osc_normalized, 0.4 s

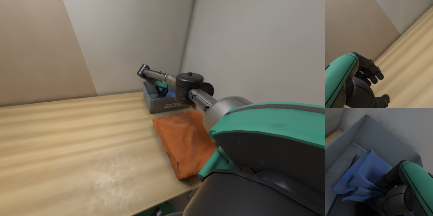R 581 -529 81, -1 -14 -99, -44 -89 13, 4, tips 13 36 125, 21 55 127, 1 56 127, -12 49 121, -28 49 110. L 573 268 181, 30 -23 -93, -71 60 -38, 30, tips 15 -24 124, 21 -70 125, 4 -70 125, -13 -70 121, -28 -72 109. Base. Head -43 35. Camera 118 -60 508, 52 -55 -65, -68 -73 8

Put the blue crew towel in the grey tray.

[0.015, 0.034, -0.046, 0.014, 0.007, 0.016, 1.00, 0.000, 0.000, 0.000, 0.000, 0.000, 0.000, 0.000, 0.000, 0.000, 0.000, 0.000, 0.000, 0.000, 0.000, 0.000, 0.000, 0.000, 0.000, 0.000, 0.000, 0.000, 0.36, 0.000, 0.000, 0.000, 0.000, 0.000, 0.000, 0.000, 0.000, 0.000, 0.000, 0.000, 0.000, 0.000, 0.000, 0.000, 0.000, 0.000, 0.000, 0.000, 0.000]
